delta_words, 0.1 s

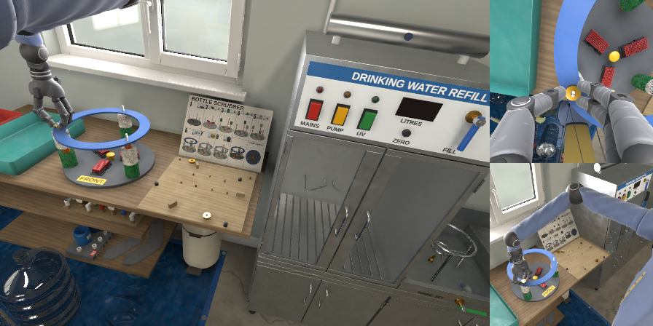R -678 541 937, 0 100 0, 100 0 -6, 18, tips 0 -21 176, 15 20 178, -15 19 177. Base. Camera 760, 7 57 82, 99 -11 0

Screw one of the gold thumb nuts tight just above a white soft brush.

R right 1 down 1 cw 25 tipright 1 close 15t500508497i500494498m500492497 B500500500
